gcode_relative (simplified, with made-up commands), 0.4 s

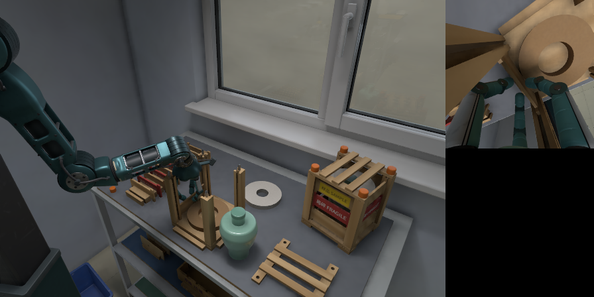R 322 -297 91, -1 0 -100, -100 2 1, 25, tips 0 -21 153, 18 10 152, -18 11 153. Base. Camera -436 -560 775, 83 15 -53, 16 -99 -4

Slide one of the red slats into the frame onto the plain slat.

G91 G1 X0.5 Y0.1 Z23.0 A0.0 B0.0 C0.0 S16.8
M100 (thumb) 0.0 4.0 -0.9
M100 (index) -4.0 -1.8 -0.7
M100 (middle) 5.3 -2.8 -1.1
